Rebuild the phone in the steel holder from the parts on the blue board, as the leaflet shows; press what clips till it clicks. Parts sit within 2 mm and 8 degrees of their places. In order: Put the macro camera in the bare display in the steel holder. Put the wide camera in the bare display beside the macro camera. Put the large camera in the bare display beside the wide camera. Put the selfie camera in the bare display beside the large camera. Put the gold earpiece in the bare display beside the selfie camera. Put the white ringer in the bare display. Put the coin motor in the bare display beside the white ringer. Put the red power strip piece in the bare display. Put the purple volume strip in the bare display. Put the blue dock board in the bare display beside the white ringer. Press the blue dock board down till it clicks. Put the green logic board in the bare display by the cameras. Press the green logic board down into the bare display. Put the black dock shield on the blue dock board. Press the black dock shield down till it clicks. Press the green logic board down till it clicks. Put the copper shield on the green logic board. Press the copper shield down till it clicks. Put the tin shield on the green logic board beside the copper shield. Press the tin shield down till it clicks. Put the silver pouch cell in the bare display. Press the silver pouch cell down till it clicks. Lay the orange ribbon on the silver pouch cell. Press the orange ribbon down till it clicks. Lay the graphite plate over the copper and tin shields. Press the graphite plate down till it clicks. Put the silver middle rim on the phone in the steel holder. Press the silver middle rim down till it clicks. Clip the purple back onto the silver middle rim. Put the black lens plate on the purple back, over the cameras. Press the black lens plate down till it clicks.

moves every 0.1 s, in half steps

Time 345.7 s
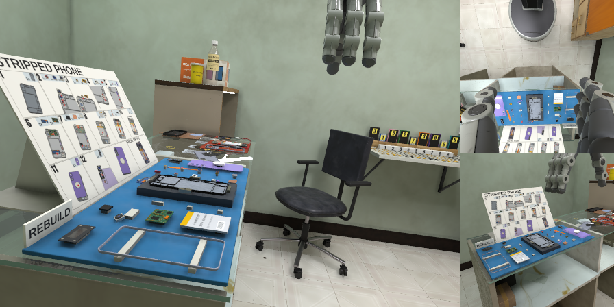C512 R550481391500600500480500402152t500408676i530590678m500590678r470590678e644382391

hold
Ri500503499r500503499
Ri500513494r500513494
Ri500520490r500520490
Ri500528482r500528482
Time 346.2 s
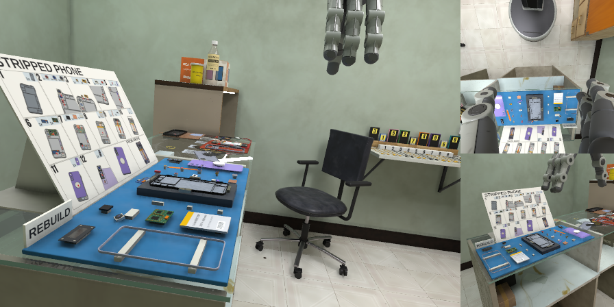C512 R550481391500600500480500402152t500408676i530605672m500590678r470605672e644382391

Ri500522485r500522485
Ri500515489r500515489
Ri500508494r500508494
hold
Rt500501500m500499500
R500500497t500509500m500491500
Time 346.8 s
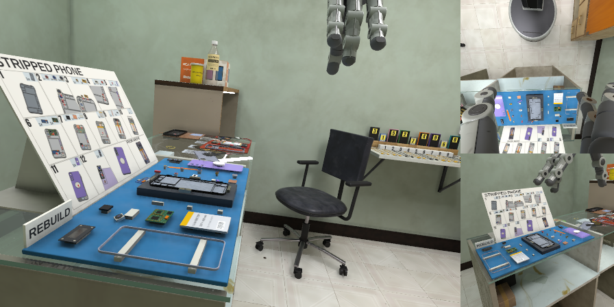C512 R550481391500600500480500402152t500407676i530624658m500590678r470624658e644382391

R501500494500498500500t500512500m500488500
R504506483500494500500t500511500m500489500
R508516470500490500500t500509499m500490499
R511532454500488500500t500508499m500489499
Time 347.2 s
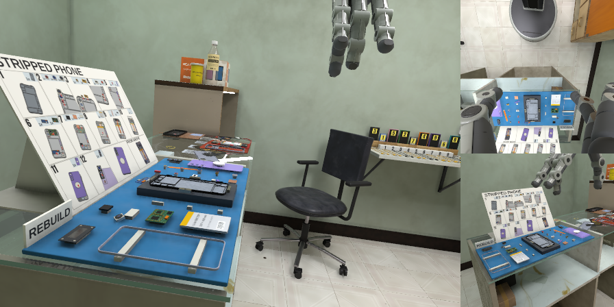C512 R551482389500600500483500401135t500419676i530624658m500578679r470624658e645382391

R514548442500484500500t500507500m500489500
R516564438500482500500t500507500m500488500
R514574439500482500500t500507500m500488500
R512576446500484500500t500507500m500488500
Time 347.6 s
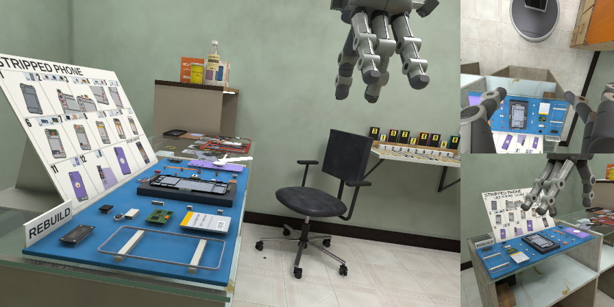C512 R554494376500600500496500400114t500427676i530624658m500564678r470624658e641383389

R511570454498486501500t500508500m500488500
R509558464498488501500t500508500m500488500
R506542476498492501500t500509500m500488495
R504526486t500509500m500488490
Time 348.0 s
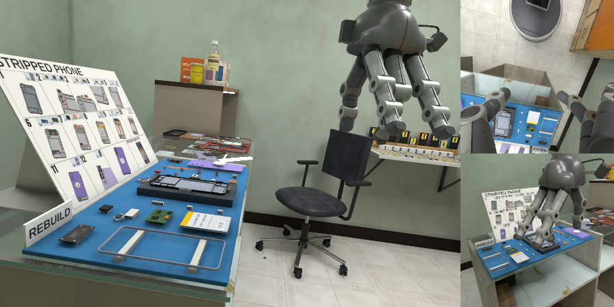C512 R556509367500600500506500400091t500435676i530624658m500550678r470624658e635386387

R502512493t500510499m500487483
R502504496500498500500t500510499m500489486
R500500500t500510500m500490492
Rt500511494m500490497
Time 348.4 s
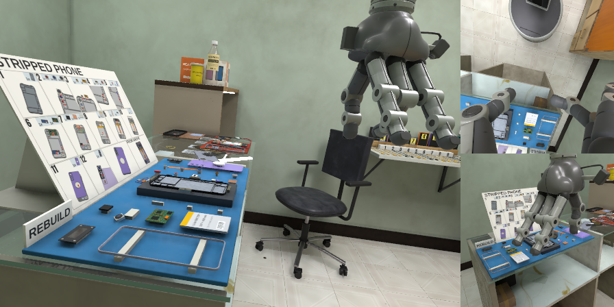C512 R556511365500600500507500400064t500446676i530624658m500533661r470624658e634386387

Rt500512489m500488500
Rt500512485m500488499
Rt500513486m500489500
Rt500510491m500495500
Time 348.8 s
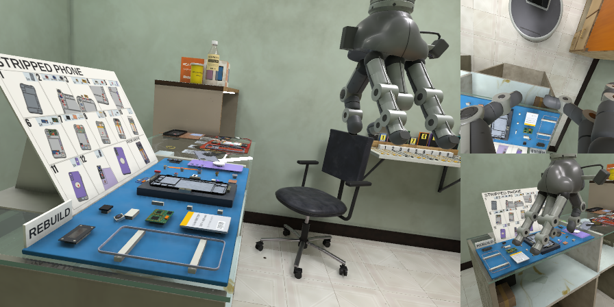C512 R556511365500600500507500400033t500462662i530624658m500519660r470624658e634386387

Rt500508496m500496500
Rt500506499 B505500499
Rt500505501 B514500495
Rt500507501 B526500491
